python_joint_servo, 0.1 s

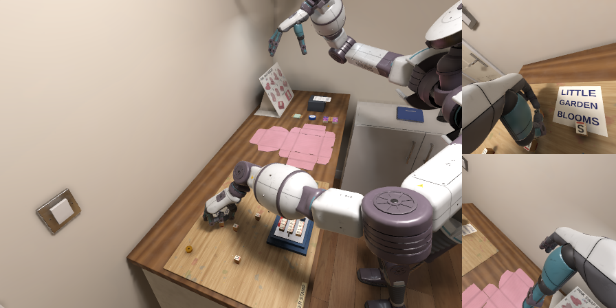R joints 115 60 -47 115 -101 107 -134, 620 -311 1375, 0 0 -100, 100 0 0, 119, tips 21 -14 152, 30 130 154, 6 130 155. L joints 107 47 -99 90 47 -65 81, 856 292 891, 0 0 -100, -91 -41 0, 3, tips 24 -40 133, 27 -73 135, 9 -54 89. Torso joints 473. Base. Camera 642 915 1644, 19 -81 -56, -98 -18 -8
right.servo_j([2.005, 1.052, -0.815, 2.002, -1.768, 1.863, -2.336])
right.gripper.move(0.119)
right.move_thumb(0.021, -0.014, 0.152)
right.move_index(0.030, 0.130, 0.154)
right.move_middle(0.006, 0.130, 0.155)
left.servo_j([1.859, 0.817, -1.736, 1.572, 0.819, -1.143, 1.422])
left.gripper.move(0.003)
left.move_thumb(0.024, -0.040, 0.133)
left.move_index(0.027, -0.073, 0.135)
left.move_middle(0.009, -0.054, 0.089)
torso.move(0.473)
base.move(0.000, 0.000, 0.000)

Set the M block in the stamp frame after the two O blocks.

right.servo_j([2.005, 1.053, -0.814, 2.003, -1.768, 1.863, -2.336])
left.servo_j([1.875, 0.826, -1.721, 1.589, 0.834, -1.166, 1.409])
left.gripper.move(0.000)
left.move_thumb(0.025, -0.047, 0.130)
left.move_index(0.028, -0.066, 0.132)
left.move_middle(0.009, -0.054, 0.086)
